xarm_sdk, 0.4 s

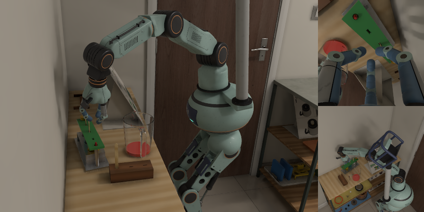R 545 328 179, 7 -24 -97, 51 -83 24, 21, tips 0 -19 147, 16 9 146, -16 9 146. Base. Camera 576 1390 697, -22 -89 -41, -97 23 3
arm.set_servo_cartesian([544.7, 327.5, 178.7, 166.1, 3.3, 30.7])
arm.set_gripper_position(125)
arm.move_thumb(0.0, -19.0, 146.6)
arm.move_index(15.9, 9.1, 146.5)
arm.move_middle(-15.6, 9.0, 146.1)
base.move(0.0, 0.0, 0.0)

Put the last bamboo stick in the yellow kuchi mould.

arm.set_servo_cartesian([514.8, 389.0, 180.1, 173.7, 4.6, 57.7])
arm.set_gripper_position(128)
arm.move_thumb(0.0, -18.9, 146.6)
arm.move_index(16.1, 9.1, 146.5)
arm.move_middle(-15.1, 8.6, 145.9)
base.move(0.0, -0.2, 0.0)
